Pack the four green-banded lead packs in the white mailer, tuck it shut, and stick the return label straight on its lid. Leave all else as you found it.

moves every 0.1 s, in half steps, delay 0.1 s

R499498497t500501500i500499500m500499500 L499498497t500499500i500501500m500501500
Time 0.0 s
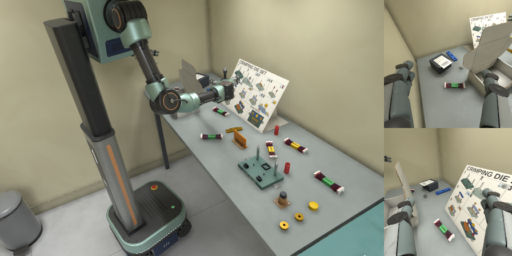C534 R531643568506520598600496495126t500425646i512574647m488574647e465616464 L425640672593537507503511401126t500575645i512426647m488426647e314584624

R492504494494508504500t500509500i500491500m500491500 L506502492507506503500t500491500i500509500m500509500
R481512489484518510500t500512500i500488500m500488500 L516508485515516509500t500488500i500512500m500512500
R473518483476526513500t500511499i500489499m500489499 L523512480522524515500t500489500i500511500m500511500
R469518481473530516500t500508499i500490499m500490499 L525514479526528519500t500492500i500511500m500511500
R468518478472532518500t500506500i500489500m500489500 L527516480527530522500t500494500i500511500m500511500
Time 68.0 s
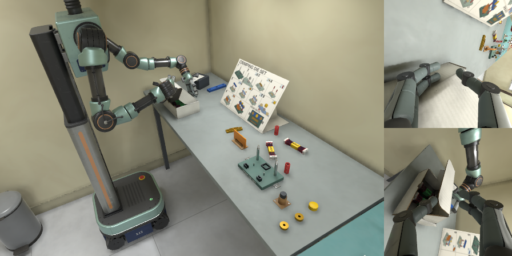C534 R455651581494537593534414537041t500471646i512528646m488529646e391642484 L488686616535572440529431434030t500524645i512477646m488477646e394625626

R509470542480502548500 Lm500500501
R515476544479504550500 Lm500501500
R517486548478506547500
R520498547476508546500
R521506545477510544500
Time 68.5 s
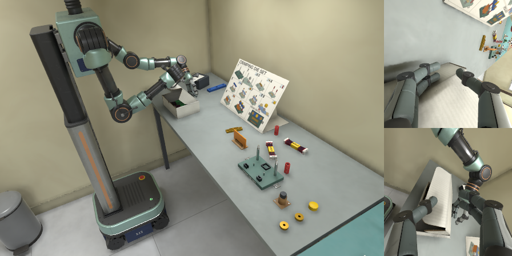C534 R459646592479548585567444549041t500471646i512528646m488529646e403645507 L488686616535572440529431434030t500524645i512477646m488477647e394625626

R522512543478512543500
R522512539480510537500
R517510530485508528500
R508504517491504515500
R500500504497502505500
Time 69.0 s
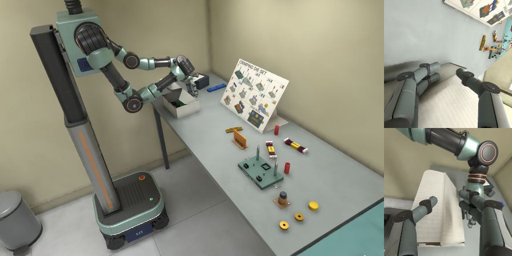C534 R464649602468554578584478549041t500471646i512528646m488529646e413641523 L488686616535572440529431434030t500524645i512477646m488477646e394625625

hold
hold
R486512491500504500500 L496498500500498500500
R475526484500508500500 L495498502500496500500
R473534483
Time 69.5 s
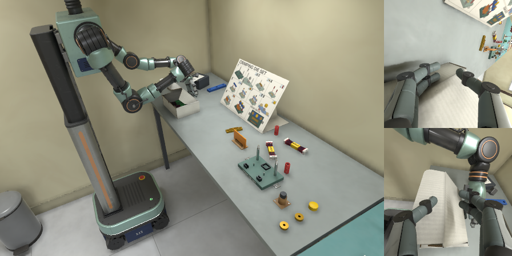C534 R463651601469554579586480547041t500471646i512528646m488529646e412641523 L488686616535572440530431434030t500524645i512477646m488477646e394626625

R477536487501504498500
R483538490502502496500
R484540492504500491500
R482536492510500478500
R480530491518500466500t500501499
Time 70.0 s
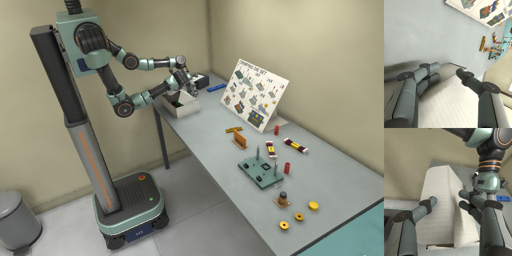C534 R458661598474553581586474545041t500470646i512528646m488529646e403644518 L487686616536572440530431434030t500524645i512477646m488477646e393626625

R481528489521500459500
R483530490522500457500
R486532491523500456500
R493532497521500459500t500501500
R507530503513500473500
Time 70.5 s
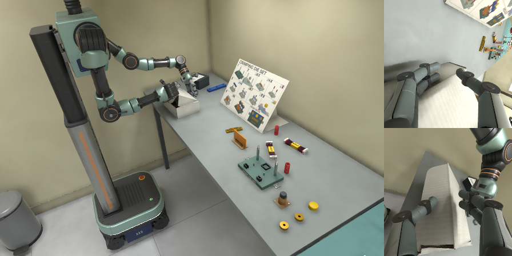C534 R454669596491543590569438537041t500470645i512528646m488529646e388645510 L487686616536572440530431434030t500524645i512477646m488477646e393626625

R519524511t500502500
R519514511
hold
hold
hold
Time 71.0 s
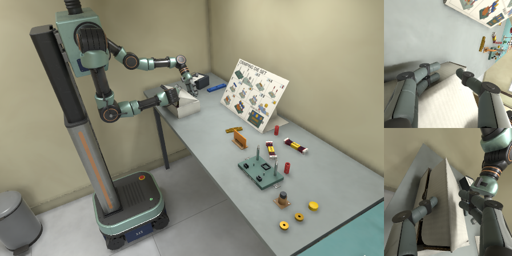C534 R457673597494540591564432534040t500471645i512528646m488529646e388645510 L488686616536572440530431434030t500524645i512477646m488476646e393626625

R509500504501496498500t500501501
R517502506502492496500
R514512504507494490500
R501522498510498483500 Lm500502500
R490526493511500481500t500502500
R484522492509502486500
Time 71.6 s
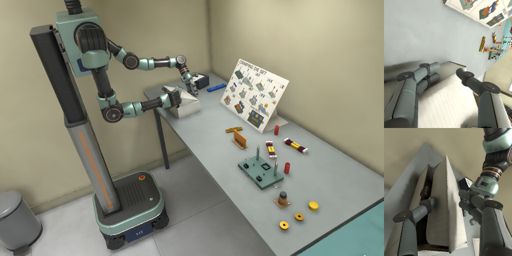C534 R458676597493537593558426534041t500471646i512528646m488529646e391645509 L488686616536572440530431434030t500524645i512477646m488476647e393626625

R482516492497502505500
R484508492485500528500m500498500
R487506494477500540500m500496500
R489510495477500540500t500501499m500493500
R489518495483498527500m500492500 L498498499
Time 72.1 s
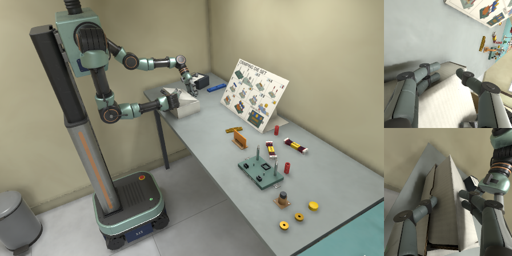C534 R455680595489542590566435538043t500471646i512528646m488534647e390645508 L487686616536572440530431434030t500524645i512477646m488477647e393626625

R489526495491498515500m500492499
R491532496t500499500m500492499 L502498501
R493530497498500504500m500492499 L505496504
R495518497m500492499 L506490505m500499500
L505488504
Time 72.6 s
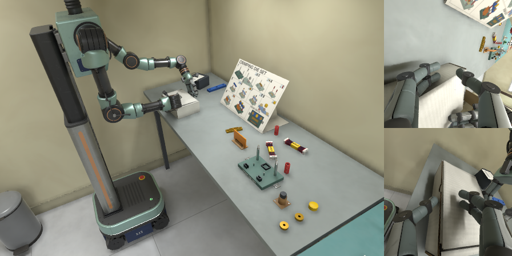C534 R453687594483547587574448543040t500471645i512528646m488529647e392645509 L488686616536572440530431434030t500524645i512477646m488478647e394625626

Rm500493499 L504490502
hold
hold
Rm500494498
R496496498 L496492498t500501500i500499500m500499500
R491470491497502501500 L496464500
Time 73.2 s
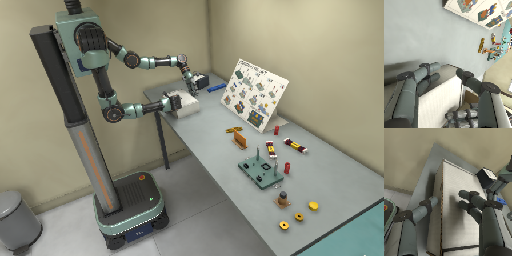C534 R453687594483547587574448543040t500471645i512528646m488528647e392645509 L489685617536572440530431434030t500524645i512477646m488477647e395624626

R489446482494508504500 L496438505503502499500
R501444470483522508500m500502500 L488438525519508493500
R518462457473534511500m500504501 L478458547533516487500
R529474452467540513500m500505501 L472480564543520483500
R531482453467540513500 L472500569546522482500
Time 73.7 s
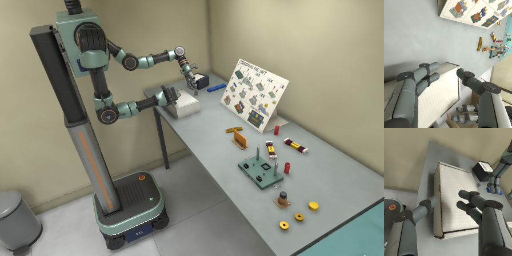C534 R454678588492556582583457537038t500471645i512528646m488525646e386645506 L487673622536577448523438425032t500525645i512476646m488476647e392627624

R533484453466540515500 L472508569547522480500
R532486455468540516500 L471508568546522482500
R532486455468542516500 L471506566548520483500
R531486453468542516500 L473506562549520481500
R531486453470542517500 L473506558547520480500
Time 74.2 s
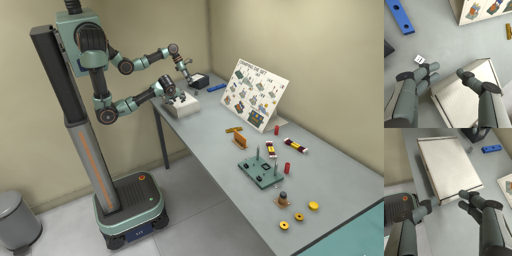C534 R463675575510578561597478513040t500471645i512528646m488528646e386645506 L480675641543587475498474404032t500525645i512476646m488476647e383633624

R530486454470540517500 L472506555549520481500
R528486460473536516500 L474506552549520481500
R521490470479528512500 L476504546549518481500
R510494483488516507500 L478502543548518483500
L477502540550520483500
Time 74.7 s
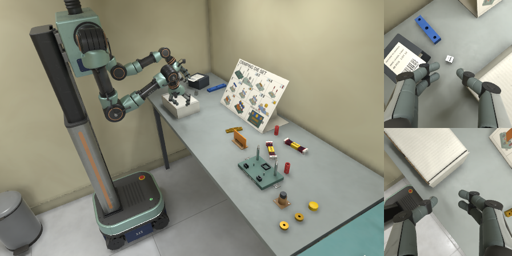C534 R471672564514592537598492484040t500471645i512528646m488528646e394645511 L474677656556583504480518404032t500525645i512476646m488476647e370640620

L478500534551520486500
L476500528552518489500
L476500522552518493500
L477498520553518496500
L478498518554518497500
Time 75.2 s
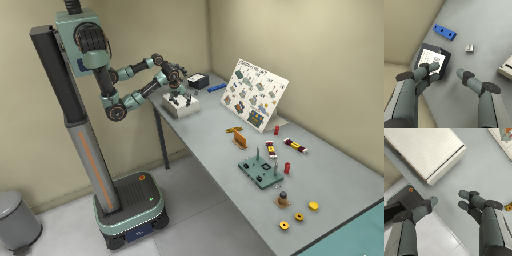C534 R471672563513593534598493482040t500471645i512528646m488528646e395645512 L469677666567569528468561427032t500525645i512476646m488476647e358644615

L483502518550516497500
L501512521538512498500
L518518524524506500500
L518514517
L506506505503502499500
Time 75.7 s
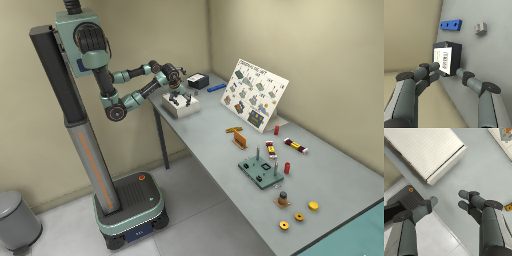C534 R471672563513593534598492482040t500471645i512528646m488528646e395645512 L468679672573554543462583460032t500525645i512476646m488476647e354644612

hold
L495496497500500500500
hold
hold
hold
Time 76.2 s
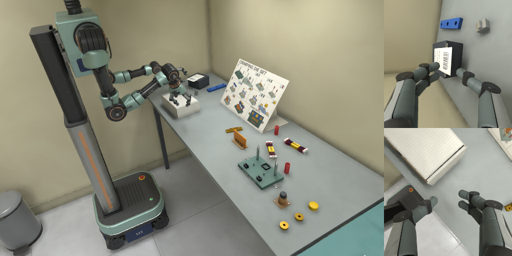C534 R471672563513593534598492482040t500471645i512528646m488528646e395645512 L469679672573553543462584461032t500525645i512476646m488476647e354644613

hold
R500500500 L500500500
hold
L500498500
hold
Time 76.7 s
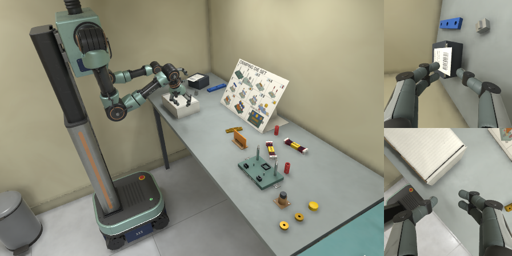C534 R471672563513593534598493482040t500471645i512528646m488528646e395645512 L469680672573553543462584461032t500525645i512476646m488476647e354644613

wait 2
L512508508t500495500i500504500m500505500
L528520515
L536524521t500495500i500504500m500505500
L536526521t500495500i500504500m500505500
L529522518t500495500i500504500m500505500
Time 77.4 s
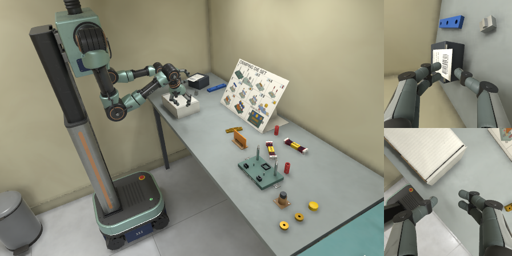C534 R471672563513593534598492482040t500471645i512528646m488528646e395645512 L474683675573553543462584461023t500520645i512480646m488480647e360643617

L525516514t500495500i500504500m500505500
R496498498 L512508508t500495500i500504500m500505500
Lt500495500i500504500m500505500
L498498499t500495500i500504500m500505500
Lt500495500i500504500m500506500
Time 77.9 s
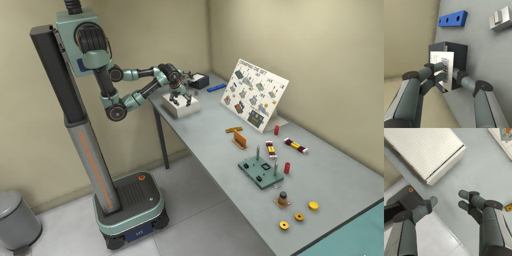C534 R471672563513593534598493482040t500471645i512528646m488528646e395645512 L479687679573553543462584461009t500513645i512486646m488488647e366641621

Lt500495500i500504500m500501499
Lt500501500i500504500m500500499
Li500504500
Lt500502500i500505500
Li500505500
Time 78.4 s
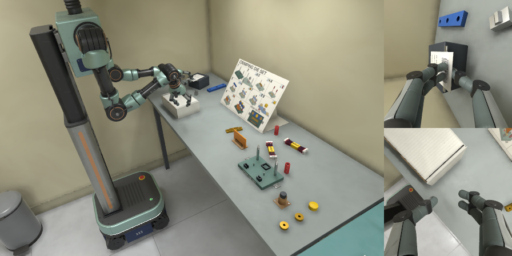C534 R471672563513593534598493482040t500471645i512528646m488528646e395645512 L480687679573553543462584461004t500510646i512491646m488488647e366641621

Lt500494497i500503498m500504498
Lt500487494i500506496m500509496
Lt500483492i500510494m500512495
L496492498t500486494i500512495
L496482498t500488494i500512494
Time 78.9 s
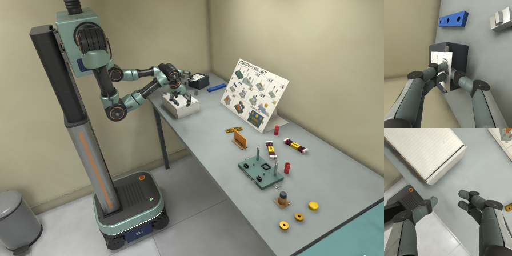C534 R471672563513593534598493482040t500471645i512528646m488528646e395645512 L480687679573553543462584461000t500507644i512492646m488490646e366641621

L496472498i500513494
L494460495t500490495i500514494m500511496
L491454491i500513494
L491446491
L491444491
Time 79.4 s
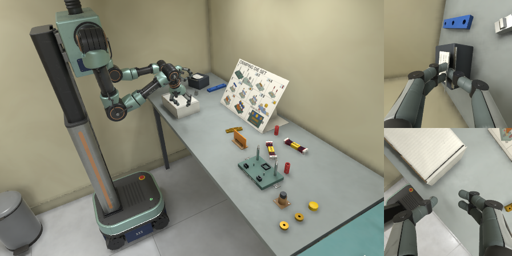C534 R471672563513593534598493482040t500471645i512528646m488528646e395645512 L479679678573553543462584461000t500505643i512494646m488492646e364642619

L488438488
L487438485
L487442485
L489460490
L494480495
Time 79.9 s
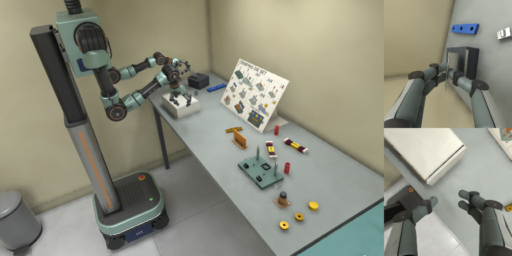C534 R471672563513593534598493482040t500471645i512528646m488528646e395645512 L476665675573553543462584461000t500505644i512494646m488492646e362643616

hold
hold
R502494510508510511500t500495500i500504500m500505500 L495494482502516501500
R504490520518520522500t500487500i500513500m500513500 L493488464503534504500
R507488528524528529500t500480500i500520500m500520500 L491486449502546505500
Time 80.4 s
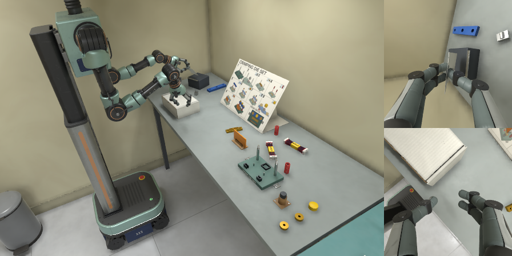C534 R471672564512593536598496479041t500470645i512529646m488529646e397645511 L476662673574553540460584462000t500505644i512494646m488492646e361643615

R508486530529532533500t500475500i500525500m500525500 L492482441502552505500
R507484532530534536500t500473500i500527500m500526500 L491482439503556504500t500491496m500511495
R505484531530532536500t500479500i500522500m500521500 L490484440503556504500
R507484532530532536500m500513499 L489484439501556503500
R508484530530534536500t500495499 L487484439499556502500
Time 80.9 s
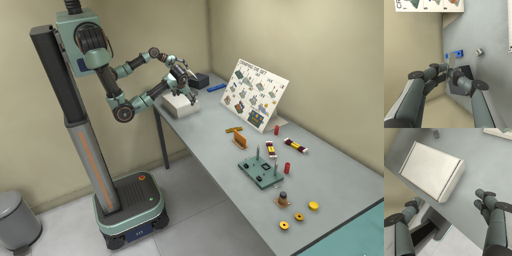C534 R473668572498583556585531457111t500435646i512564647m488563647e407644505 L474659658582556505445582487000t500505644i512494646m488492646e356644621

R506482529528534535500 L486488440498556499500
R504482529528534535500t500499500m500501500 L486492440498556499500
R504482529528534535500 L484492440496556500500
R504482529528536535500 L482492439494556499500
R504482530528536535500 L481494441493556497500
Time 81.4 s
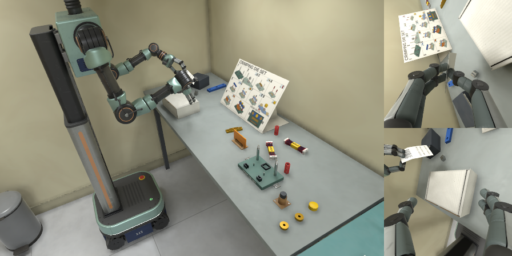C534 R475664581494565576553567447122t500430646i512569647m488569646e409643501 L470656641575556465445582514000t500505644i512494646m488492646e357642628

R504482530526534534500 L481498442491554496500
R504480530527536537500 L480498444489556495500
R503480528526534534500 L480500444486554496500
R502484523521530530500 L480500444486552496500
R500486518518524524500 L479504446487552494500
